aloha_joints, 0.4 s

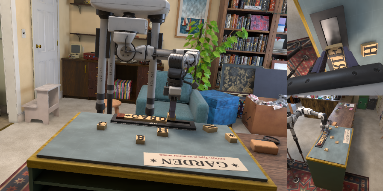R joints -102 89 90 123 91 91 69, 551 263 823, 0 0 -100, 100 0 0, 45. Torso joints 568. Base. Camera 1524 185 1137, -97 -5 -25, -7 99 8
[-1.773, 1.551, 1.566, 2.144, 1.587, 1.583, 1.197, 0.41, 0.568, 0.000, 0.000, 0.000]

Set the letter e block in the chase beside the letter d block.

[-1.770, 1.532, 1.604, 2.143, 1.623, 1.561, 1.201, 0.37, 0.568, 0.000, 0.000, 0.000]
